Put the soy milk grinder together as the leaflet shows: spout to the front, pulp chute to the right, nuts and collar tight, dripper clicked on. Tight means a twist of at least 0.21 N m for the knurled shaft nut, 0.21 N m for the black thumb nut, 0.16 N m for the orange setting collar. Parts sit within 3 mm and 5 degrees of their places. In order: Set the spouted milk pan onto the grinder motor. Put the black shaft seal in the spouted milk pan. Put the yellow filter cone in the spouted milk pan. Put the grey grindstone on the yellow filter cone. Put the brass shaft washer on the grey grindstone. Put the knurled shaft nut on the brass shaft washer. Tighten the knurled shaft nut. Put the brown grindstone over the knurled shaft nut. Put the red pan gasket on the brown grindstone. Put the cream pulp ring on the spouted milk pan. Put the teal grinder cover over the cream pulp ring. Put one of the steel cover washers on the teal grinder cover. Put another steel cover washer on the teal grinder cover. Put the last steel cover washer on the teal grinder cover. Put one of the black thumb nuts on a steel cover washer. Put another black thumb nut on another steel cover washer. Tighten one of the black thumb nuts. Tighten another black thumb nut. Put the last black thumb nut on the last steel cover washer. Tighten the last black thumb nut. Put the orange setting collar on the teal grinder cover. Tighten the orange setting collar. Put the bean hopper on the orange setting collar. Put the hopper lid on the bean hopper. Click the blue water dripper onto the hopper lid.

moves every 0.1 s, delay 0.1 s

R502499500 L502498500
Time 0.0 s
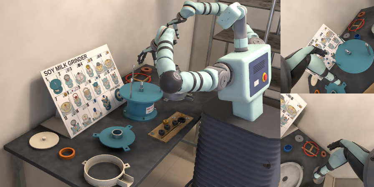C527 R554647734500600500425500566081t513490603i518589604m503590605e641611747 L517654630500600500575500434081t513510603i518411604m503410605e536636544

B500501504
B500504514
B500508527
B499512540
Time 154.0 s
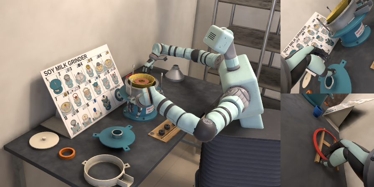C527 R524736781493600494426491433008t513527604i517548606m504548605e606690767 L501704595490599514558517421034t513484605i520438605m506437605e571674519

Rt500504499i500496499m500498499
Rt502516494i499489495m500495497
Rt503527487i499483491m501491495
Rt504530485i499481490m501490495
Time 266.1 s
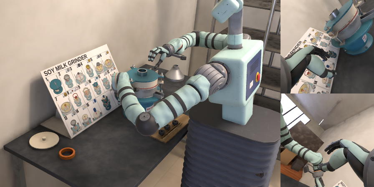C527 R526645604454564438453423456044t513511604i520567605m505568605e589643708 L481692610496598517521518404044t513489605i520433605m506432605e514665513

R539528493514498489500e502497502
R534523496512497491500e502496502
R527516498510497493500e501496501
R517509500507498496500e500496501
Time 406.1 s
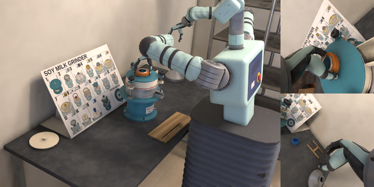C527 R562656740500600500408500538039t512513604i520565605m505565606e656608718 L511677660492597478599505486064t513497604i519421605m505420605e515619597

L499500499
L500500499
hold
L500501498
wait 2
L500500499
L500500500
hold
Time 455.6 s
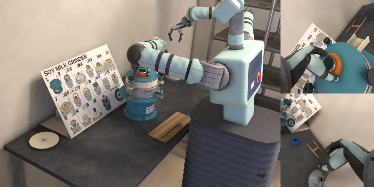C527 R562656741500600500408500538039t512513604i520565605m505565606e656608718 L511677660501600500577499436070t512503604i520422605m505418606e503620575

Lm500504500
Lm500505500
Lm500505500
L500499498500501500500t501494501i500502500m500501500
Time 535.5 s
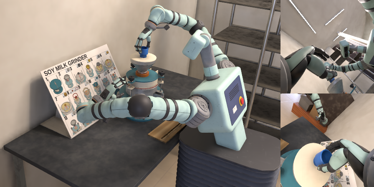C527 R510646659499600500426499433040t511509604i520561605m505561604e587627709 L488662577571516569478598500047t513491604i518432605m504431605e506647515

hold
R501498501
R501496501
R502496501
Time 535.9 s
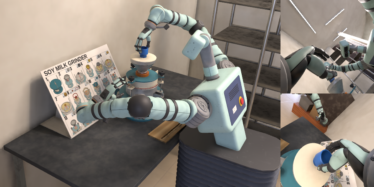C527 R510645659500600500426499433040t512509604i521561605m505561604e587627709 L488662578571516569478598500047t513491604i518432605m504431605e506647515

Rt503533493i498485497m500486496
Rt503526495i498488497m500489497
R502498500
Ri498487497m500488496
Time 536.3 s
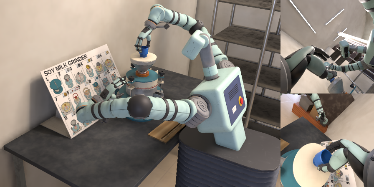C527 R510645659499600500426499433040t512509604i520562605m505562605e587627709 L488661578571516569478598500047t513491604i518432605m504431605e506647514

hold
Rt501520497i499490498m500491497
Rt500507500i500497500m500497500
R502499500500499500500t500499500i500501500m500501500
Rt500499500i500501500m500501500
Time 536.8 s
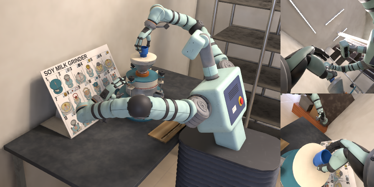C527 R510645659499600500426499433042t512508604i521563605m505562605e587627709 L488661578571516569478598500047t513491604i518432605m504431605e506647514

R501499500500500500500t500499500i500502500m500502500
Rt500499500i500502500m500502500
Rt500496500i500506500m500506500
Rt500493500i500511500m500512500
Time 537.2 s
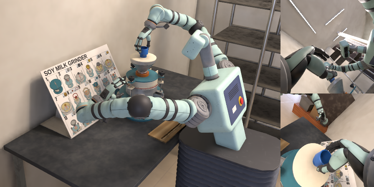C527 R510645659500600500426500433047t512506604i521565605m505565605e587627708 L488661578571516569478598500047t513491604i518432605m504431605e506647514

Rt501494500i499511500m500511500
R502499501t501498500
hold
Rt500501500
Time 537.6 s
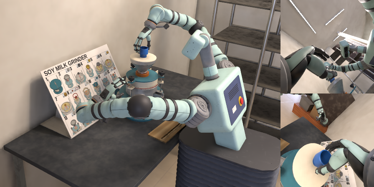C527 R510645659500600500426500433063t513500604i520576605m505576605e587627708 L488661578571516569478598500047t513491604i518432605m504431605e506647514

R502497500t500501500
R502488500
R502478500
R503474501
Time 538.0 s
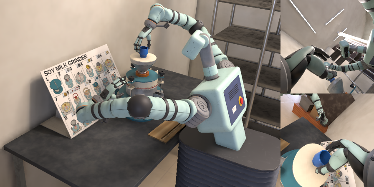C527 R510642659500600500426500433063t513501604i520577605m505576605e586625707 L488661578571516569478598500047t513491604i518432605m504431605e506647514

R507477502
R520484507
R533492513
R543499517
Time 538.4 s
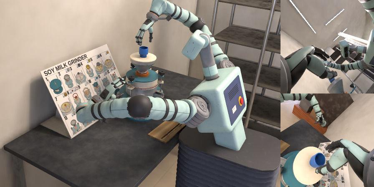C527 R516634661499600500426500433063t513501604i520577605m505576605e592623709 L488662577571516569478598500047t513491604i518432605m504431605e506647514

R549504519
R550508519
R550510518
R550511518
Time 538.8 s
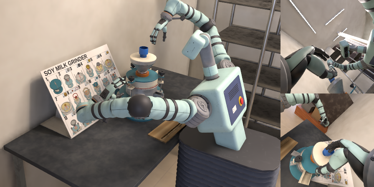C527 R536636670498600500426499433063t513501604i520577605m505576605e611628719 L488661578571516569478598500047t513491604i518432605m504431605e506647514

R548511518
R541509516
R532507512
R518504506
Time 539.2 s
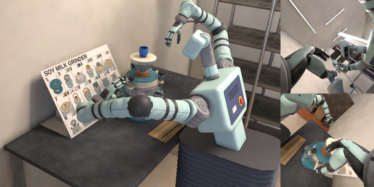C527 R555641677499600500426499433063t513501604i520577605m505576605e628635723 L488661578571516569478598500047t513491604i518432605m504431605e506647514

hold
hold
hold
hold
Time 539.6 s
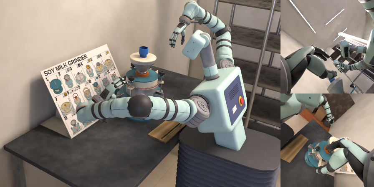C527 R557642678500600500426500433063t513501604i520577605m505576605e629635723 L488661578571516569478598500047t513491604i518432605m504431605e506647514

hold
hold
hold
hold
